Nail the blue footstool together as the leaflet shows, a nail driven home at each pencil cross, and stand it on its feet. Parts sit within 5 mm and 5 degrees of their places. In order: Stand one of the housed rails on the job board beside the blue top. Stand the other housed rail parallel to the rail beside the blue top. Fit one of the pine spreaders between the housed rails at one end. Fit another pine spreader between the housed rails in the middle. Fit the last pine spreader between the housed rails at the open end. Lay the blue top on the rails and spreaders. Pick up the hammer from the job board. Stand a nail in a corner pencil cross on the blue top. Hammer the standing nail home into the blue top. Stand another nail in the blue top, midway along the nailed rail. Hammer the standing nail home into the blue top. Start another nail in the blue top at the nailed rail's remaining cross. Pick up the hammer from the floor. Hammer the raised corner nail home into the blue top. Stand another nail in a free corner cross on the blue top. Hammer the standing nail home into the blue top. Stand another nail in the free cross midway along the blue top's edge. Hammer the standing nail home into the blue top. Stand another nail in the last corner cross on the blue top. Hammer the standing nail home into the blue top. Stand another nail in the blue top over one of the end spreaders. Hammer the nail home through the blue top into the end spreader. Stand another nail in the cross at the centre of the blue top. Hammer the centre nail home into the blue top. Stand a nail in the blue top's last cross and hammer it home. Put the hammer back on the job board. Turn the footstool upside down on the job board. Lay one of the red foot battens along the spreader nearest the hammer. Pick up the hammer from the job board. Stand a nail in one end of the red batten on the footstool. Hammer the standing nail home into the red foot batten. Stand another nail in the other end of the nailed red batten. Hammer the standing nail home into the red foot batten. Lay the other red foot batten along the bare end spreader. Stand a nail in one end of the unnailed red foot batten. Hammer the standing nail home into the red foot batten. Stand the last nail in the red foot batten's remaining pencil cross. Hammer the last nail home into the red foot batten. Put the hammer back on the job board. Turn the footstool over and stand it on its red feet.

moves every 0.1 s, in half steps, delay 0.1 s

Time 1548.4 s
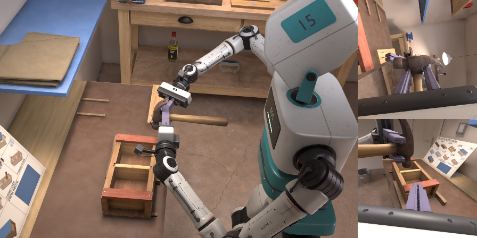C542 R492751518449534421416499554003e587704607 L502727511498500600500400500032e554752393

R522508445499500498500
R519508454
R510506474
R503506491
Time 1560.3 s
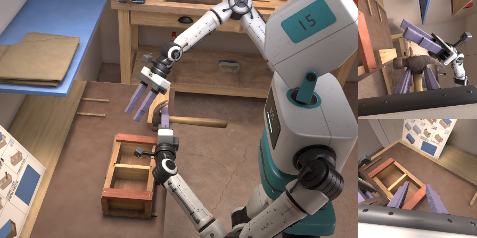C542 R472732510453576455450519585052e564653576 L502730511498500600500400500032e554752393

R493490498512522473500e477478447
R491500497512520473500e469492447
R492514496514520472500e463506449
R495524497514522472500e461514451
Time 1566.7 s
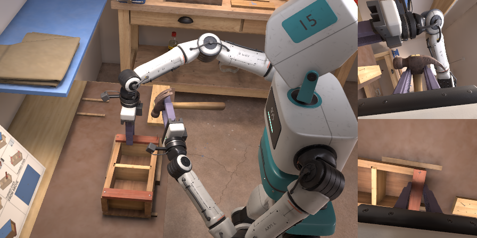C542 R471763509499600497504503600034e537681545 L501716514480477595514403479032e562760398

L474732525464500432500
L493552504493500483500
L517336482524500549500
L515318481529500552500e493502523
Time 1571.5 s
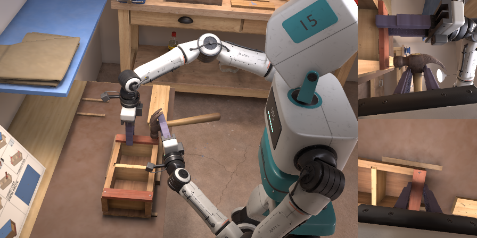C542 R471763509499600497504503600034e537681545 L499734515477483596499402482030e569765402

R503514501 L510358484522500537500
L497538503494500489500
L483712524468500439500
L488662516475500453500
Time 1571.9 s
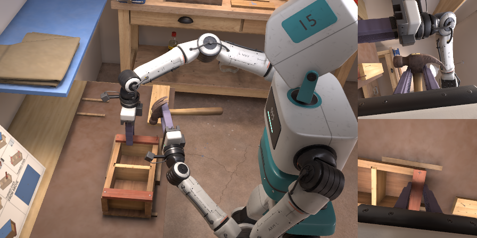C542 R471763509499600497504503600034e537681545 L499739516476487596493401485031e569765401

L507404489517500526500
L514314479528500556500e488500529
L510356484523498539500e483494520
L495538504494500489500
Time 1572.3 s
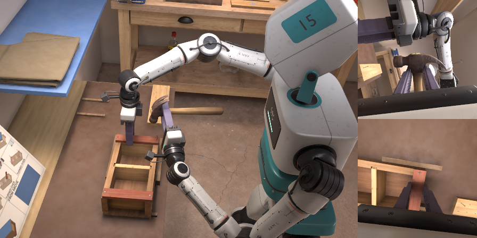C542 R471763509499600497504503600034e537681545 L501717513480471594514405474030e567764404

L483714524467500437500
L488662516475500453500
L507404489517500528500
L513340481513500548500
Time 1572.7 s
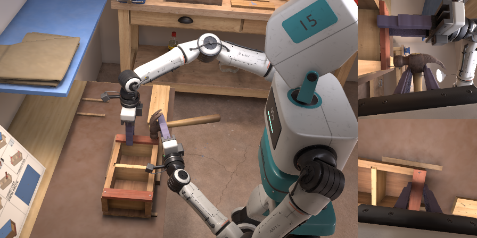C542 R471763509499600497504503600034e537681545 L499734515477482596499402482030e569765402

L508434487482500516500
L500560494458500486500
L496556495472498486500e467460450
L500514500490500495500e485480480
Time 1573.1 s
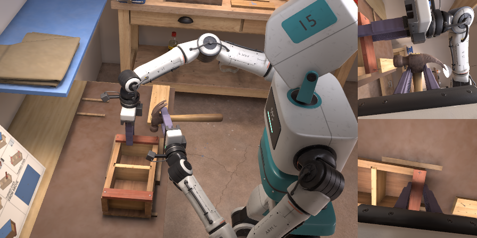C542 R471763509499600497504503600034e537681545 L500733513477499597501400500030e560756391

hold
L498496501
L498498501
L504494501499500511500
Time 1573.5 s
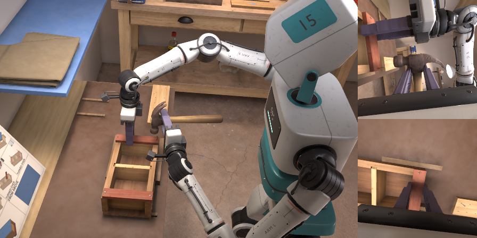C542 R471763509499600497504503600034e537681545 L500733513477501597500400501030e559755390

L523478499489500552500
L535466499478500591500
L535466497475500607500
L527474498476500608500e488478475
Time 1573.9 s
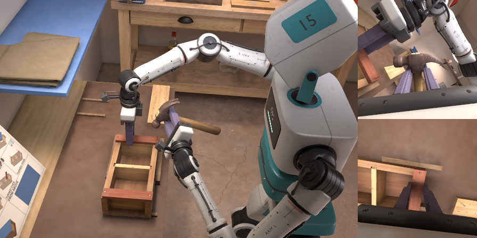C542 R471763509499600497504503600034e537681545 L506727513477500597555417513030e558753387

L521478500476500608500e483472474
L517482501478500597500e483472478
L510490499487502557500e490484488
L502498499495502518511e497494497
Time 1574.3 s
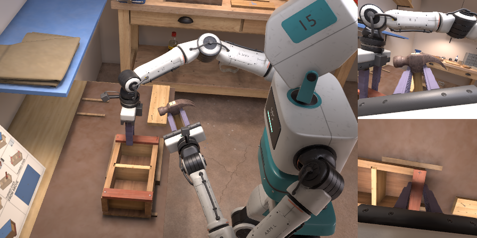C542 R471763509499600497504503600034e537681545 L510724513477500597593472522030e556748382

hold
hold
hold
L500498500500500500460
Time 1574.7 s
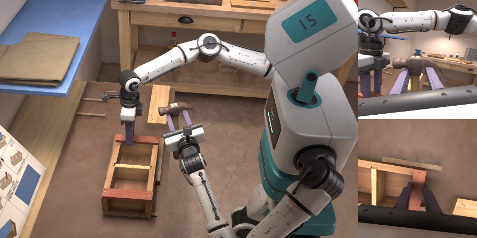C542 R471763509499600497504503600034e537681545 L510724513477500597594472522042e556748382

L500498500500500500460
L500498500500500500460
hold
hold
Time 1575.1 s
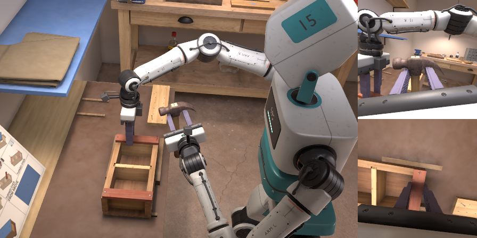C542 R471763509499600497504503600034e537681545 L511724513478500597594473521033e556748382

L498500501500500500467
L496502501503500489500
L488508502511500448500
L482514502522500409500
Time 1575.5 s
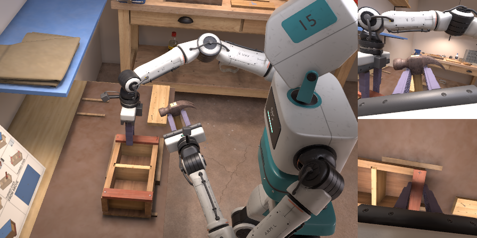C542 R471763509499600497504503600034e537681545 L509725513477500597588456520033e556749383

L477516501525498393500
L473522502524498392500
L463528501524500392500
L461532502523500400500
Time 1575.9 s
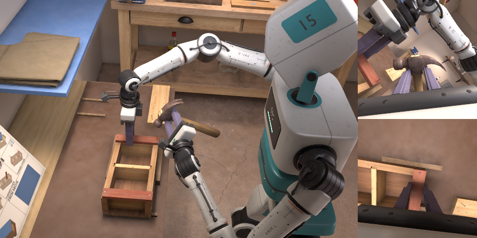C542 R471763509499600497504503600034e537681545 L503730513477501597526404507033e559754389

L475520502515498441500
L492506501505498482500
hold
hold
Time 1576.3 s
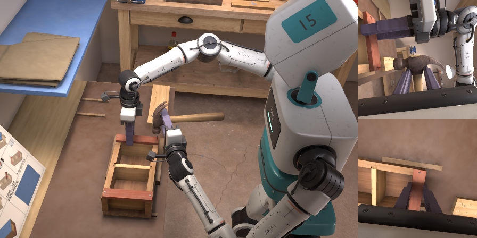C542 R471763509499600497504503600034e537681545 L500733513477500597500400500033e559756391

L499466503523502512500e529534537
L498432501547504521500e564570595
L494426495553502521500e573568624
L494452494536500514500
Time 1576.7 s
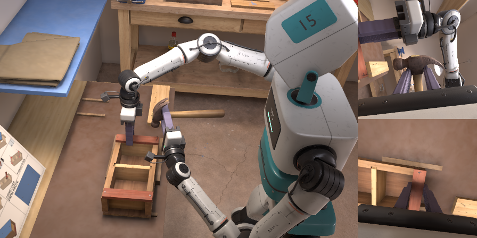C542 R471763509499600497504503600034e537681545 L500722513481472594511404474033e570766407

L496498499513500500500
L488632516479500460500
L482742529459500429500
L494578506490500480500
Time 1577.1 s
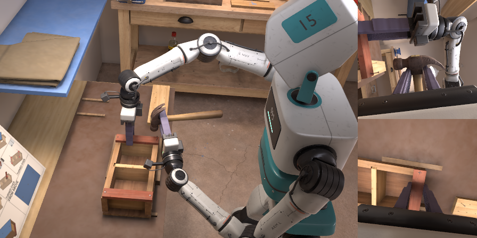C542 R471763509499600497504503600034e537681545 L497741515475483595490403480034e573768407

L514366485520500544500
L514334485528500550500
L508420493510500520500e483492507
L488622514478502465500e506500465
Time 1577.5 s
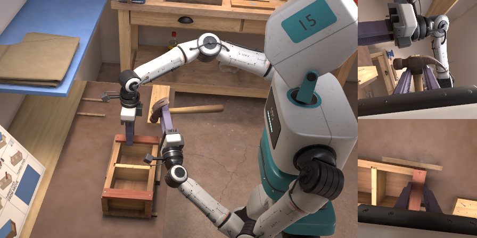C542 R471763509499600497504504600034e537681545 L500721512480468592512406469032e572768411

L479738528461502430500e511502455
L494578506489500478500e511504488
L514368483520498544500e492498521
L514332483526500550500e487496531
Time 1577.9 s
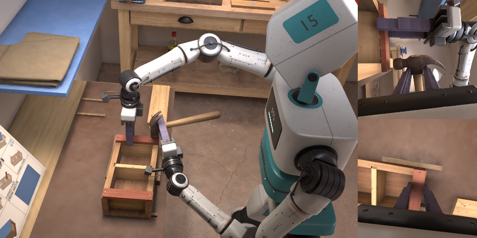C542 R471763509499600497504503600034e537681545 L499731513478474594503404474032e574768409

L506420494510500520500e487494512
L488622514480500464500e512504473
L481740527461500430500
L495576506489500478500
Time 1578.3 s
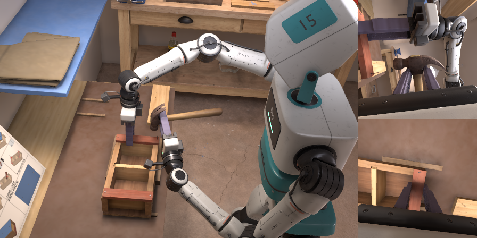C542 R471763509499600497504503600034e537681545 L498741515475483595490403479033e573768407

L514366483520500544500
L511332482528500550500
L506420492510500520500
L490620514479500467500e509502470
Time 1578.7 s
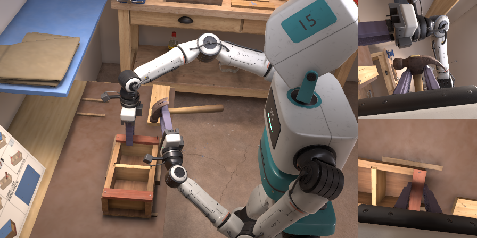C542 R471764509499600497504504600034e537681545 L500721512480468593512405470032e572768411

L481736527462500432500e511502457
L494576506491500478500e508502487
L514366483520500544500e493498523
L513332481529500552500e488498535
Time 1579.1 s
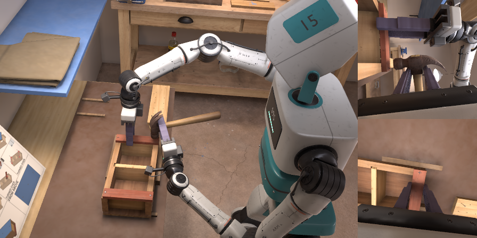C542 R471764509499600497504504600034e537681545 L499732513478475594503403475032e573768408

L506420492512500519500
L488620514480500464500
L481736527461500430500
L495576506490500480500
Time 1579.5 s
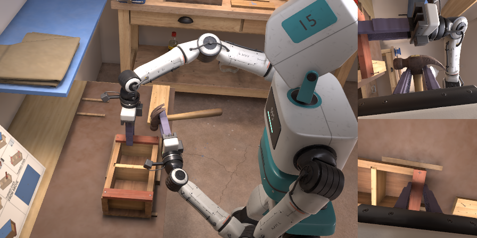C542 R471764509499600497504503600034e537681545 L498741515475483595489403480033e573768407

L514368483521500546500
L513332481528500550500
L506418492510500520500
L490620514478500465500e508502466
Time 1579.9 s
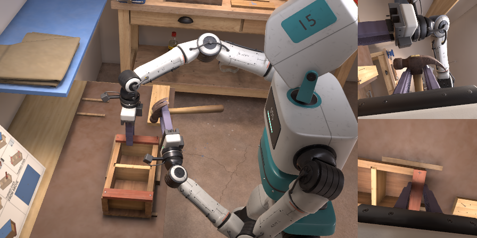C542 R471764509499600497504504600034e537681545 L500721512480468593512405470032e572768411

L481738527461500430500e510502453
L494576506490500480500e508502487
L514368483521500546500e493498525
L511332482528500550500
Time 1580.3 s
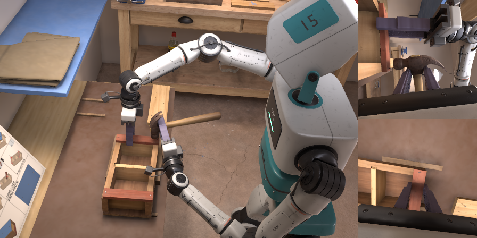C542 R471764509499600497504504600034e537681545 L499732513478474594503403474032e573768409

L508418491512500519500
L490620514480500464500
L481738527461500430500
L494574506490500480500
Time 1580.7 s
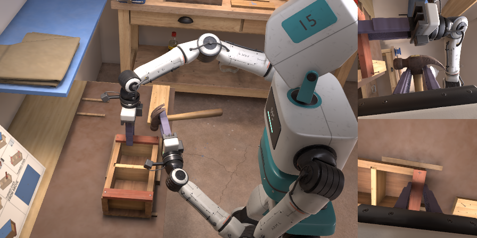C542 R471764509499600497504503600034e537681545 L498741515475483595489403480033e573768406

L514368483521500546500e493498523
L511332482529500552500
L506418492510500520500
L490620514480500464500
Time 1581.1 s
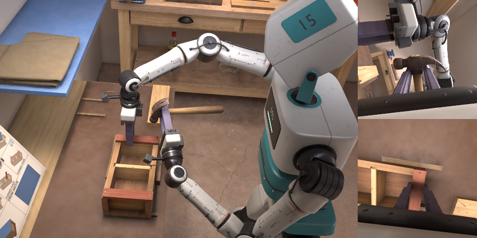C542 R471764509499600497504504600034e537681545 L500721513481468593512405470032e571767410

L481738525461500430500
L495576506490500480500
L514372483518500545500e491498518
L514370485504502541500
